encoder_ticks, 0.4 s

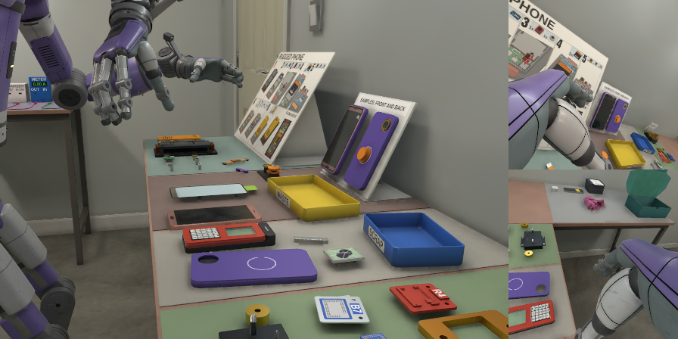R joints -23 121 17 142 -103 96 27, 283 -381 189, 28 -22 -93, -62 -78 0, 96, tips 15 -12 123, 21 106 124, 4 106 125, -13 107 122. L joints 30 28 -7 104 89 -52 22, 491 88 208, -6 -96 -28, -99 9 -8, 96, tips 15 12 123, 21 -106 124, 4 -106 125, -13 -107 122. Torso joints 483. Base. Camera 236 -1064 268, 29 93 -25, 96 -30 1
1787,3424,2237,3661,875,3137,2357,96,15,-12,123,21,106,124,4,106,125,-13,107,122,2390,2368,1972,3234,3061,1458,2295,96,15,12,123,21,-106,124,4,-106,125,-13,-107,122,483,0,0,2048

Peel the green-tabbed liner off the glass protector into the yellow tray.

1787,3425,2237,3661,875,3137,2358,96,15,-12,123,21,106,124,4,106,125,-13,107,122,2389,2368,1973,3234,3062,1458,2295,96,15,12,123,21,-106,124,4,-106,125,-13,-107,122,483,-4,-57,2046
